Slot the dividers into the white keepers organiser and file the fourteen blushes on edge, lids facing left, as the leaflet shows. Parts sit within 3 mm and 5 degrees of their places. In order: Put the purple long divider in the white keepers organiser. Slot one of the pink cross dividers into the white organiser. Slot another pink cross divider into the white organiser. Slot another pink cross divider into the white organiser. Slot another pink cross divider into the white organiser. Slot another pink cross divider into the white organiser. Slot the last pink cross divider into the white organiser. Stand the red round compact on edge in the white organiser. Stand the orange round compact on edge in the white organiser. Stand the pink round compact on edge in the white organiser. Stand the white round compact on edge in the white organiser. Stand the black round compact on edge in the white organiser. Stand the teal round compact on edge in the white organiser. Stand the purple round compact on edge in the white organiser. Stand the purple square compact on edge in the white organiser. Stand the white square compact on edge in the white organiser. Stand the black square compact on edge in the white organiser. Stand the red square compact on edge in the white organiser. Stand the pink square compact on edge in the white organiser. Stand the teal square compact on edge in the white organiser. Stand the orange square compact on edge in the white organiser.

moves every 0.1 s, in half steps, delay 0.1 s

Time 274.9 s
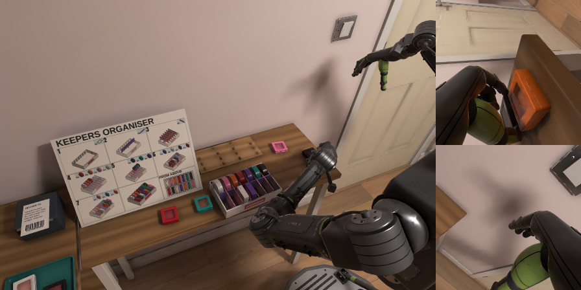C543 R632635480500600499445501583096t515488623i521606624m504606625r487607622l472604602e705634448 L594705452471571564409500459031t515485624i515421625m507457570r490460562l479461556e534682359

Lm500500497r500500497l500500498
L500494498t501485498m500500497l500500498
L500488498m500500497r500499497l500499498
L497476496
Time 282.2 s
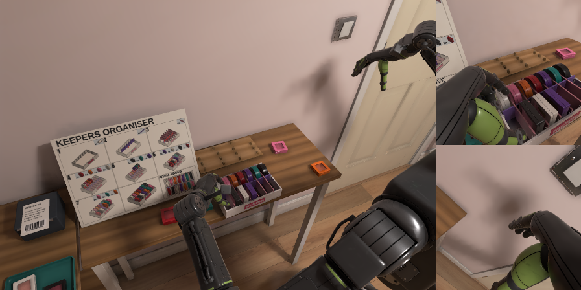C543 R632635479500600499445501583096t515488623i521606624m504606625r487607622l472604602e704634448 L501687393550582528522519404039t515491624i515415626m507457574r490460566l478461559e513669290

L473502490510524528500i500499500
L473502488510524528500
L473504488512522528500t500502500i500498500
L473504488512522528500
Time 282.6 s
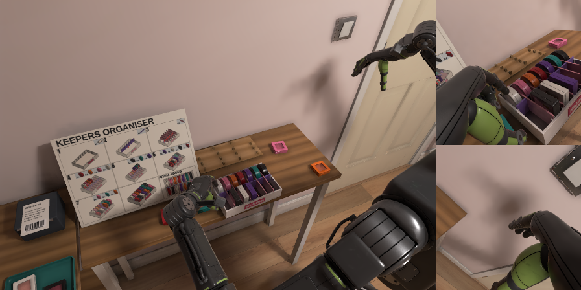C543 R632635479500600499445501583096t515488623i521606624m504606625r487607622l472604602e705634448 L495688391537589528500530405041t515492624i515414626m507457574r490460566l479461560e512669293

L475504489513524526500i500498500
L475502489513524526500
L473502488512522528500t500501500
L473504488512522528500
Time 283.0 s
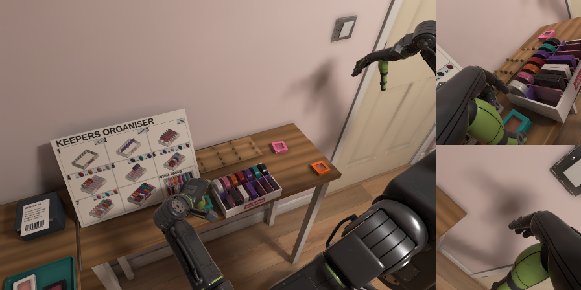C543 R632635479500600499445501583096t515488623i521606624m504606625r487607622l472604602e705634448 L488690389524592531477537410044t515494624i515412626m507457574r490460566l479461560e512670295

L474504486510522528500
L474504486510522528500
L473504488512522528500
L473504488512524528500
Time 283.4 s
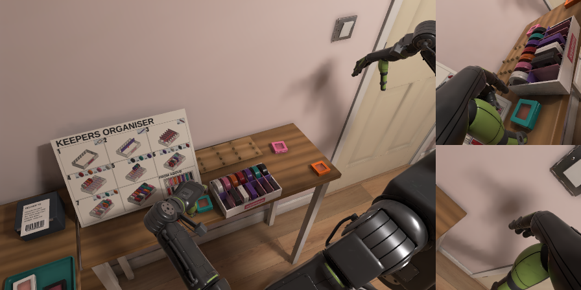C543 R632635479500600499445501583096t515488623i521606624m504606625r487607622l472604602e705634448 L481691387510593536455537419045t516494625i515412626m507457574r490460566l479461560e511670297

L474506486512524528500
L474506486510522528500
L473504488510522528500
L473504488512522528500
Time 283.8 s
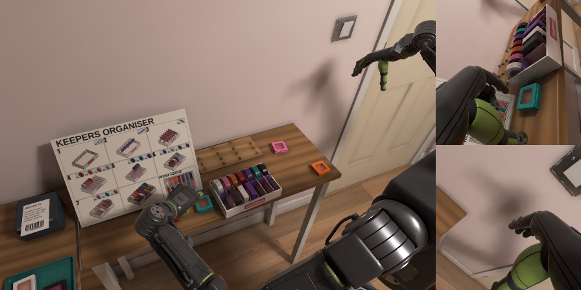C543 R632635479500600499445501583096t515488623i521606624m504606625r487607622l472604602e705634448 L475693384498590544434532432045t516494625i515412626m507457574r490460566l479461560e510670299

L474506486512524528500
L474506486510524528500
L474504486510522528500
L474506486512522528500
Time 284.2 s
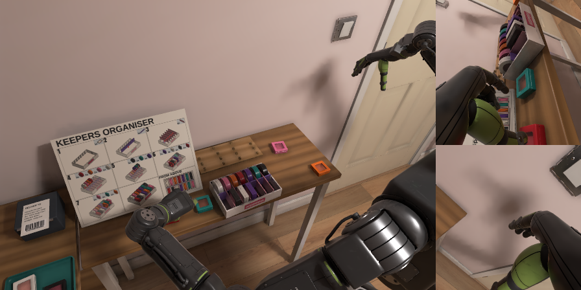C543 R632635479500600499445501583096t515488623i521606624m504606625r487607622l472604602e705634448 L468694382488584553418522448045t516494625i515412626m507457574r490460566l479461560e509669301

L474506486513522526500
L473506488511522526500
L475504489509520525500
L481502491508514519500
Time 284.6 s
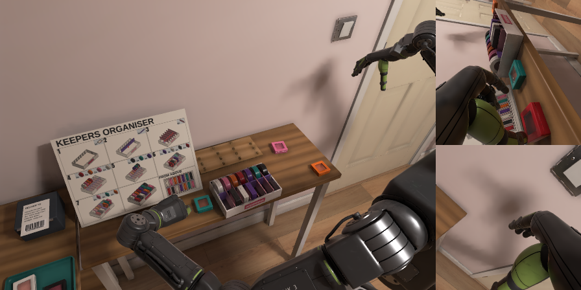C543 R632635479500600499445501583096t515488623i521606624m504606625r487607622l472604602e705634448 L462696380482575563407508464045t516494625i515412626m507457574r490460566l479461560e507667303

L489500492505508511500
L497500496501504504500
L500498498500502502500
hold
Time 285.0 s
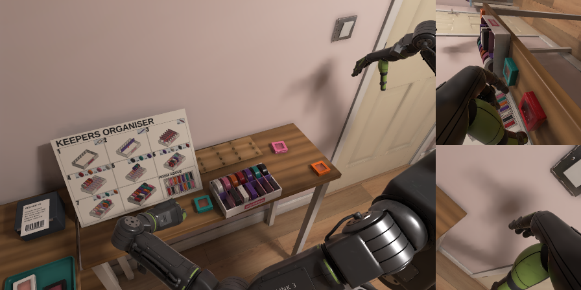C543 R632635479500600499445501583096t515488623i521606624m504606625r487607622l472604602e705634448 L459696379480571568404501471045t516494625i515412626m507457574r490460566l479461560e506666304

hold
hold
hold
L502510498
L502524498
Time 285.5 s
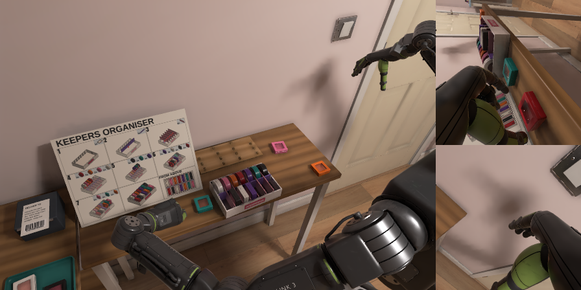C543 R632635479500600499445501583096t515488623i521606624m504606625r487607622l472604602e705634448 L459696379480571568404500472045t516494625i515412626m507457574r490460566l479461560e506666304

L502536498
L502538498
L502530500
L502518500
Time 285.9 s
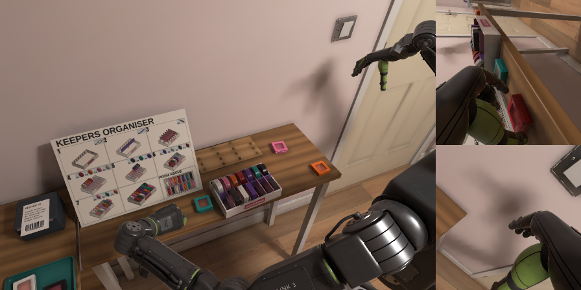C543 R632635479500600499445501583096t515488623i521606624m504606625r487607622l472604602e705634448 L459703379480571568404500472045t516494625i515412626m507457574r490460566l479461560e507669305

L500506498
hold
L502498498
Lt500496500i500504500
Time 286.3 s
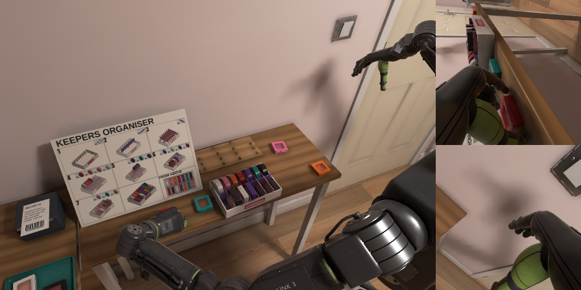C543 R632635479500600499445501583096t515488623i521606624m504606625r487607622l472604602e705634448 L459706379480571568404500472045t516494625i515412626m507457574r490460566l479461560e508669306

hold
Li500504500
Lt500496500i500504500
Li500504500
Lt500496500i500504500
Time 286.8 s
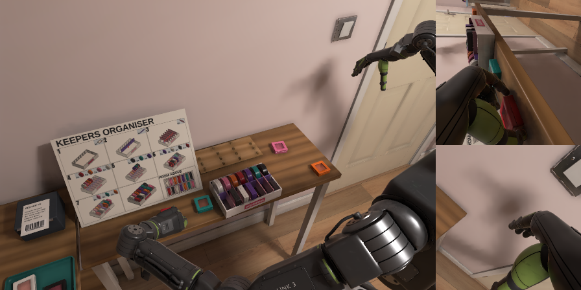C543 R632635479500600499445501583096t515488623i521606624m504606625r487607622l472604602e705634448 L459706379480571567404500471038t516490625i515417626m507457574r490460566l479461560e508669306

Lt500497500i500505500
Lt500497500i500505500
Lt500499500i500502500
Lt500493499i500507499m500500499r500500499l500500499
Lt500487498i501512498m500500497r500500497l500500497
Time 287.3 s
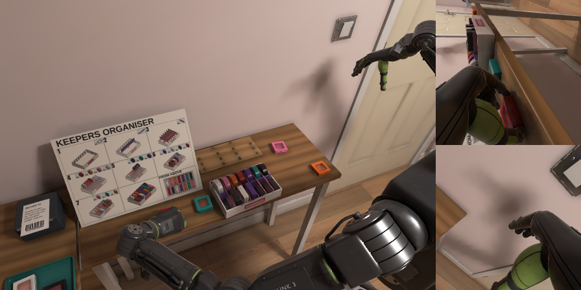C543 R632635479500600499445501583096t515488623i521606624m504606625r487607622l472604602e704634448 L459706379480571567404500471034t515488625i515421626m507457574r490460566l479461560e508669306

Lt500485498i501514498
Lt501484498i502515498m500500497r500500497l501500497
L500496498m500500497r500500497l501499498
L500490498m500500497l501499498
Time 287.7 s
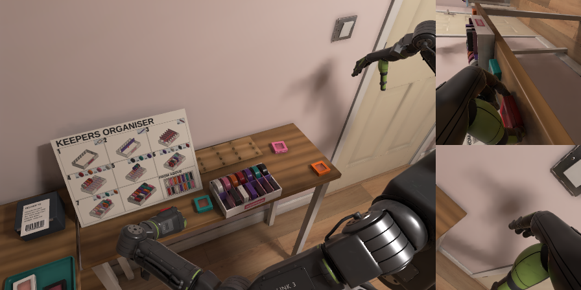C543 R632635479500600499445501583096t515488623i521606624m504606625r487607622l472604602e704634448 L459706379480571567404500471031t515486624i515423625m507457570r490460562l479461556e508669306

L502480500m500500497r500500497l500500498
L508460501
L514446502500496498500m500500497r500499497l500500498
L518452504496488487500e496488483
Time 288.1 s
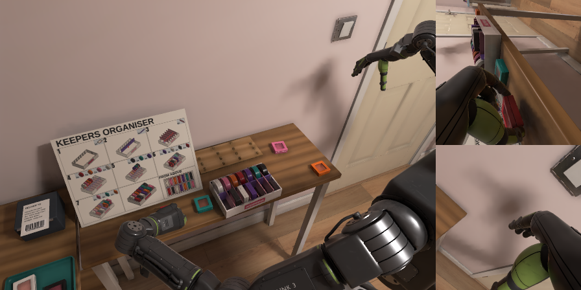C543 R632635479500600499445501583096t515488623i521606624m504606625r487607622l472604602e705634448 L460700379480571567404500471031t515486624i516423626m507457567r490460559l479460554e508668305

L519470507491482477500m500500497l500499498
L521478509487478474500m500499498r499499498
L523478509488478472500
L525476509490478472500
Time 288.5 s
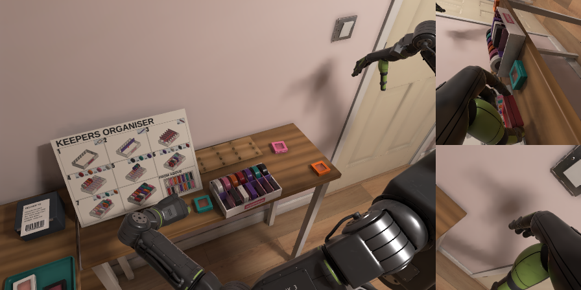C543 R632635479500600499445501583096t515488623i521606624m504606625r487607622l472604602e705634448 L464694381483579559410513457032t515486624i516423626m507456564r490459557l478459552e507667302

L527478508489478474500m500499499r500498499l500499499
L527480508489476474500
L527478510488476472500
L527478510488478472500
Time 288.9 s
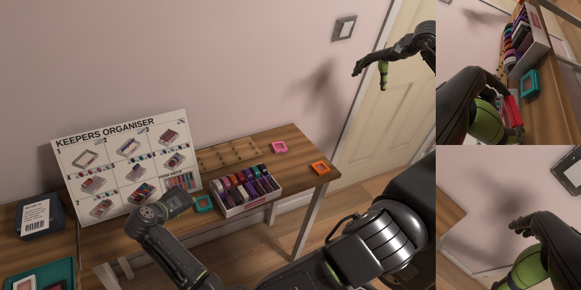C543 R632635479500600499445501583096t515488623i521606624m504606625r487607622l472604602e705634448 L470690382491586549423526441032t515486624i516423626m507455563r490457556l478458551e508667300

L525480509490478472500
L525482507490478472500
L527482508487478474500
L525484507487478474500
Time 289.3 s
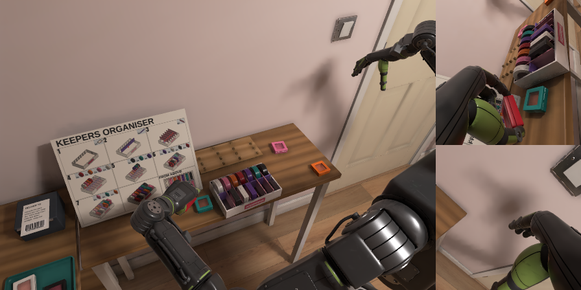C543 R632635479500600499445501583096t515488623i521606624m504606625r487607622l472604602e705634448 L476687384502591541441534427032t515486624i516423626m507455563r490457556l478458551e508667299

L525488507490478472500
L525488509490476472500
L527488510487476474500
L525490507487478474500
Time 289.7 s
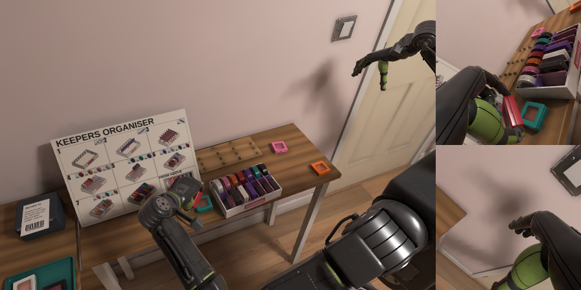C543 R632635479500600499445501583096t515488623i521606624m504606625r487607622l472604602e705634448 L481684386515593534462537415032t515486624i516423626m507455563r490457556l478458551e509667297

L525490507490478472500
L525492507488478472500
L525494507487476474500
L525494507487476474500
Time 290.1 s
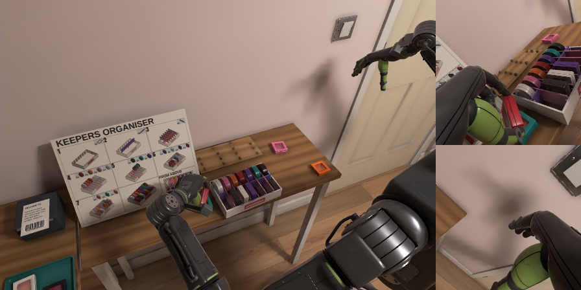C543 R632635479500600499445501583096t515488623i521606624m504606625r487607622l472604602e705634448 L487683388529592528484533407032t515486624i516423626m507455563r490457556l478458551e509667295

L525494507490478472500e500492486
L525498507490478472500e500492486
L525498507488476472500e504498488
L525498507487478474500t502484498i500515497e503498490
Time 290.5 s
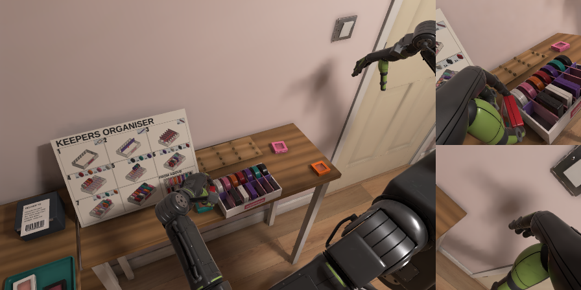C543 R632635479500600499445501583096t515488623i521606624m504606625r487607622l472604602e705634448 L493683390543587526507526404032t515486624i516423626m507455563r490457556l478458551e510665292

L526500505487478474500
L526500505488476472500
L526500505490478472500
L525500507489478474500
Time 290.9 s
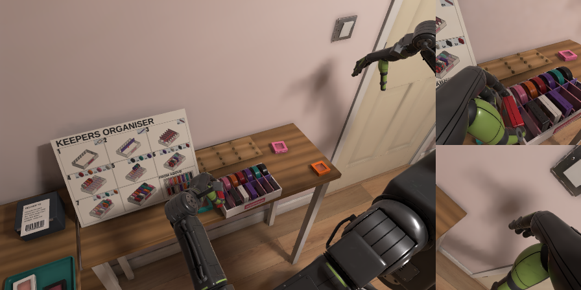C543 R632635479500600499445501583096t515488623i521606624m504606625r487607622l472604602e705634448 L499682391555579527528513405032t516486624i514423625m507455563r490457556l478458551e510665290

L524500505489480476500
L518498502492486483500
L510498501495490489500
hold
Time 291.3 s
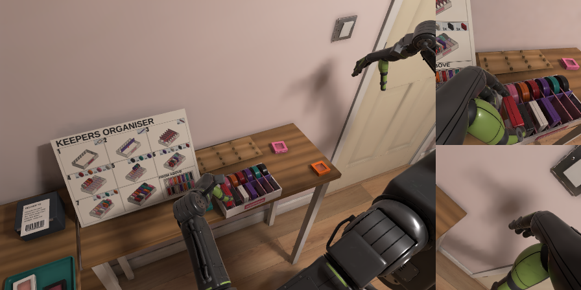C543 R632635479500600499445501583096t515488623i521606624m504606625r487607622l472604602e705634448 L503683393563572530541501409032t516486624i514423625m507455563r490457556l478458551e511664288

L502498500
Lt500484498i503515498
hold
hold
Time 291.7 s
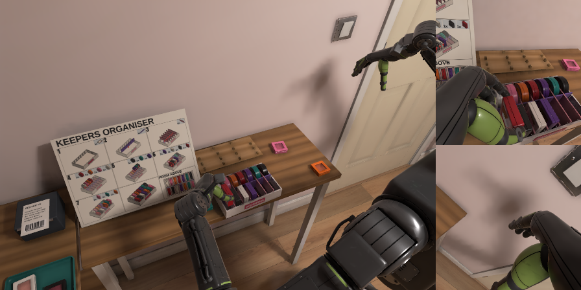C543 R632635479500600499445501583096t515488623i521606624m504606625r487607622l472604602e705634448 L503683393564571530542500409032t516486624i515423625m507455563r490457556l478458551e511664288

L500502500500502502500
L500508500500504502500
L502522500500504502500
L502534500500504502500
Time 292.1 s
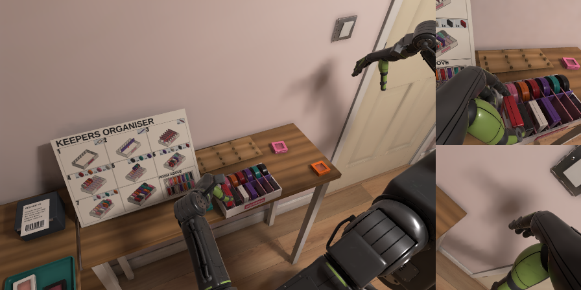C543 R632635479500600499445501583096t515488623i521606624m504606625r487607622l472604602e705634448 L503684393564572529541501409032t515486624i515423625m507455563r490457556l478458551e511664288

L502538500
L500536498
L500526498
L502512498
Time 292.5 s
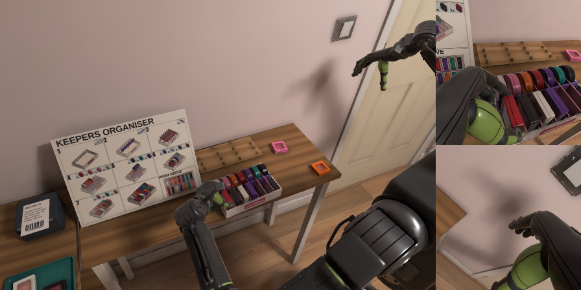C543 R632635479500600499445501583096t515488623i521606624m504606625r487607622l472604602e705634448 L503693393564572528539500408032t515486624i515423625m507455563r490457556l478458551e513668289

L502504500
hold
L500498498
hold
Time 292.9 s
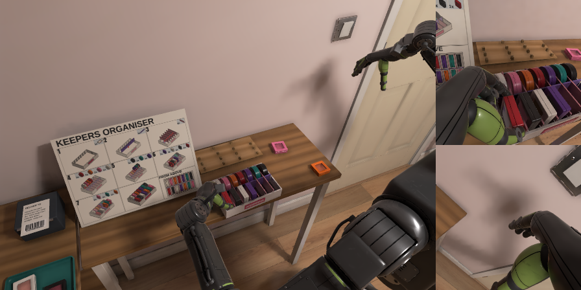C543 R632635479500600499445501583096t515488623i521606624m504606625r487607622l472604602e705634448 L503694393563572528539501408032t515486624i516423625m507455563r490457556l478458551e513669290

hold
Lt501488499i501511499
Lt500496500i500504500
Lt500501500i500499500
